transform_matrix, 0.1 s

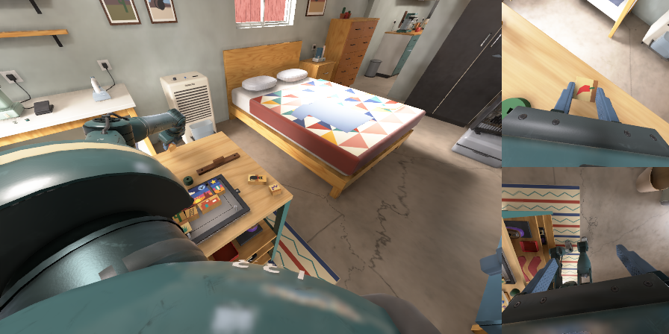R 356 -216 319, 0 0 -100, 0 -100 0, 110. L 357 790 75, -10 55 -83, 99 17 0, 39. Base. Head 39 44. Camera 93 52 571, 56 46 -69, 64 -77 0
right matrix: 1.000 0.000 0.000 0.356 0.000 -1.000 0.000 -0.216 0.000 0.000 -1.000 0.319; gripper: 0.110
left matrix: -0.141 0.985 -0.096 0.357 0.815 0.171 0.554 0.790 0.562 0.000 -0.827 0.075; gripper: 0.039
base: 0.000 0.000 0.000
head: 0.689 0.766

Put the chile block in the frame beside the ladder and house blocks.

left matrix: -0.001 0.994 -0.106 0.353 0.836 0.059 0.546 0.781 0.549 -0.088 -0.831 0.096; gripper: 0.030
